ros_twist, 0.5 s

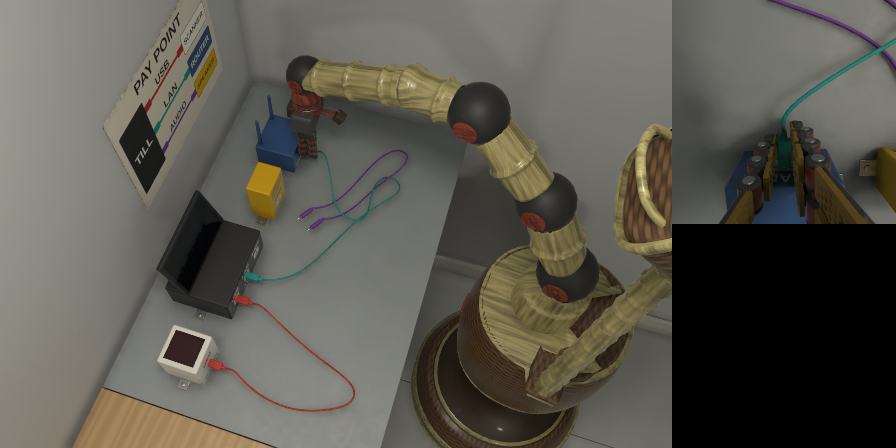R 702 -105 54, 1 -1 -100, -13 99 -1, 14. Camera 234 709 1408, 21 -42 -88, -90 -43 -1

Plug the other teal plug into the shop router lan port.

twist: {linear: {x: -0.002, y: 0.000, z: 0.001}, angular: {x: 0.00, y: 0.00, z: 0.00}}
gripper: {position: 0.042}
